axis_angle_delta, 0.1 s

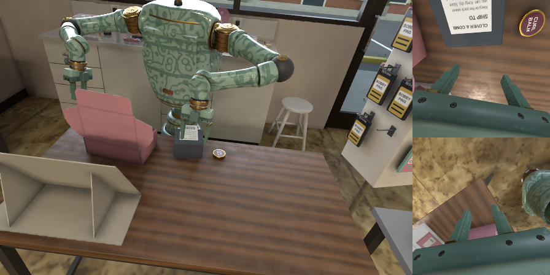R 438 -280 151, 20 -1 -98, -98 0 -20, 40. L 428 292 130, 24 4 -97, -19 98 -1, 82. Base. Camera 1137 634 686, -76 -31 -57, -43 90 8

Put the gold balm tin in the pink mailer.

right position: 0.0 0.0 0.0
left position: 0.1 0.0 0.0
base: -1.3 -4.0 3.2
